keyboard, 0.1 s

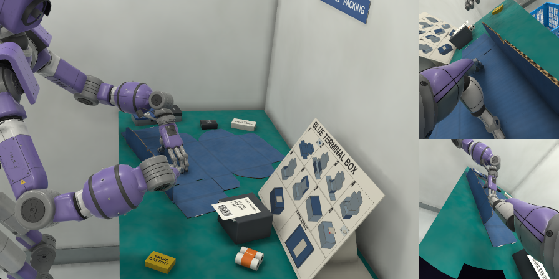R -83 743 1113, 2 97 23, 13 -23 96, 28, tips 55 104 74, 26 141 100, 4 153 102, -18 145 98. L -90 829 1451, 1 100 -1, -47 2 88, 96, tips 15 37 106, 21 -130 107, 4 -130 107, -13 -131 104. Base. Camera 1646, 3 45 89, 100 -6 0

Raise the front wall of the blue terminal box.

R> d11 f5 s10 q1
